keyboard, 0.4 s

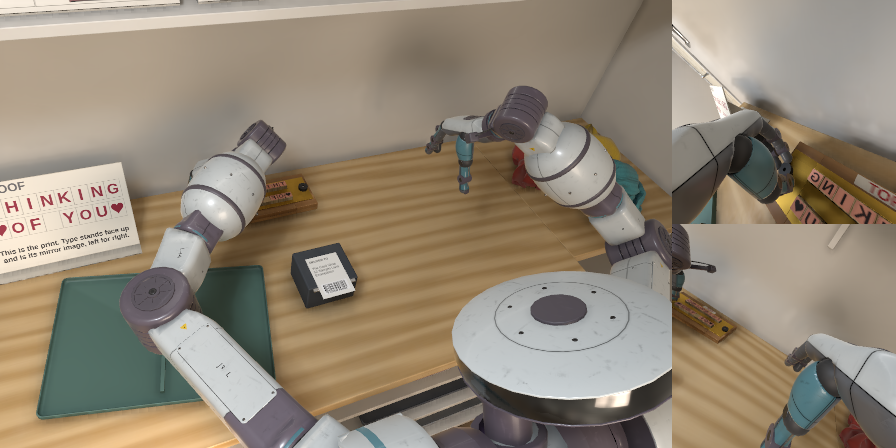R 356 773 950, 0 100 0, -39 0 92, 119, tips 21 -14 152, 30 130 154, 6 130 155. L -193 970 969, -2 100 0, 100 2 -8, 17, tips 22 -39 152, 33 -77 154, 9 -76 153. Base. Camera 1018, 9 72 69, 99 -12 0

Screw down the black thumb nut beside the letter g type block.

L> a1 s1 e44 x16 thumb 0 -1 0 index 1 1 1 middle 0 2 0
